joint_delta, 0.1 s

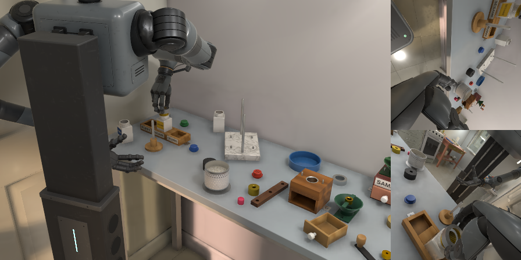R joints 59 16 -65 64 93 -102 -121, 486 -12 130, -1 0 -100, -100 4 1, 43, tips 17 15 123, 26 74 124, 6 75 125, -14 43 56. L joints -57 30 -41 123 95 -31 42, 100 -67 143, 20 -91 35, -35 27 90, 96, tips 17 13 122, 29 -106 123, 6 -107 125, -18 -107 121. Torso joints 866. Base. Camera -967 -681 818, 84 30 -45, 34 -94 0

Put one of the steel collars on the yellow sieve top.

R497491496484493506490486t501516497i499492499m500493497r500500500 L500500500500501500499500 B500500500
